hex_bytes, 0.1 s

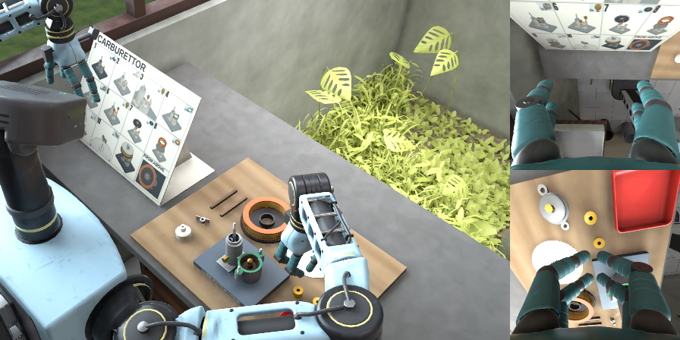R 133 952 715, 1 100 0, -80 1 -59, 8, tips 19 -14 129, 19 10 128, -19 10 128, -19 -10 128. L -393 779 1077, 0 100 0, 73 0 -69, 112, tips 19 66 131, 19 -66 131, -19 -66 131, -19 66 131. Base. Camera 1054, 3 69 72, 100 -4 0

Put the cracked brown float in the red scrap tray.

7128487F38047FF5C3EE98008008008008008008007F28008008137FB800800800800800800000800800800800800800800800800800800800800800800
